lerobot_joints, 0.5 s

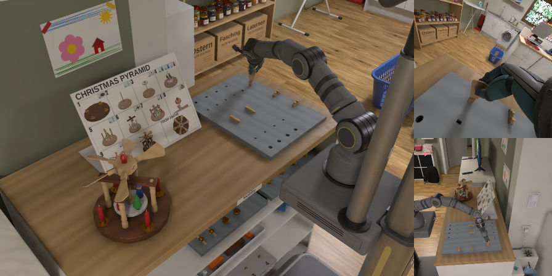R joints 11 58 -5 55 -39 47 105, 661 -231 90, 34 0 -94, 1 -100 0, 0, tips 13 34 104, 20 44 105, 5 45 105. Torso joints 585. Base. Camera -309 976 971, 56 -54 -63, -69 -72 1
{"j1.pos": 11.2, "j2.pos": 57.6, "j3.pos": -4.6, "j4.pos": 54.7, "j5.pos": -39.3, "j6.pos": 47.3, "j7.pos": 105.1, "grip.pos": 0, "thumb_x.pos": 12.7, "thumb_y.pos": 33.7, "thumb_z.pos": 104.0, "index_x.pos": 19.9, "index_y.pos": 43.6, "index_z.pos": 105.2, "middle_x.pos": 5.0, "middle_y.pos": 44.5, "middle_z.pos": 104.7, "t1.pos": 584.9, "forward.pos": 0.0, "left.pos": 0.0, "turn_left.pos": 0.0}

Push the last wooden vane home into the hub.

{"j1.pos": 11.5, "j2.pos": 56.0, "j3.pos": -4.1, "j4.pos": 53.9, "j5.pos": -38.6, "j6.pos": 49.2, "j7.pos": 103.3, "grip.pos": 0, "thumb_x.pos": 14.1, "thumb_y.pos": 46.6, "thumb_z.pos": 98.9, "index_x.pos": 18.2, "index_y.pos": 36.6, "index_z.pos": 102.2, "middle_x.pos": 5.1, "middle_y.pos": 37.7, "middle_z.pos": 101.9, "t1.pos": 584.9, "forward.pos": 0.0, "left.pos": -0.1, "turn_left.pos": 0.0}
